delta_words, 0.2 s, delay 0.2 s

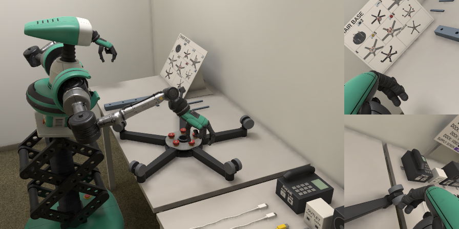R 83 790 1295, 2 100 -1, 96 -2 -27, 67, tips 15 6 124, 24 87 125, 6 88 126, -10 40 66, -22 39 59. L -406 771 2210, 0 100 1, -99 0 -12, 38, tips 15 -20 124, 24 -74 126, 6 -73 126, -10 -40 66, -22 -39 60. Base. Camera 954, -1 46 89, 100 3 0

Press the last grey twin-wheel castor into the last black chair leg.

R left 90 up 8 away 33 ccw 30 tipleft 1t500500500i501500500m500500500r500500500l500500499 L close 1t501501500i500500500r500500500l500500500 B500500500
